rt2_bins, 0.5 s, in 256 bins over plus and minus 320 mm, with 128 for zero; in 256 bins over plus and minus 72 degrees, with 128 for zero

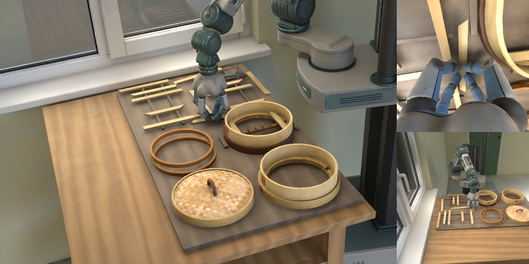R 484 90 34, 0 0 -100, 64 77 0, 17, tips 0 -18 156, 18 0 156, 0 18 156, -19 0 156. Base. Camera 622 1754 1045, -4 -84 -54, -99 11 -8

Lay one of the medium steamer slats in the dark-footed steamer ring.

0 128 128 140 128 128 128 251 128 128 128 128 128 128 128 128 128 128 128 128 128 128 128
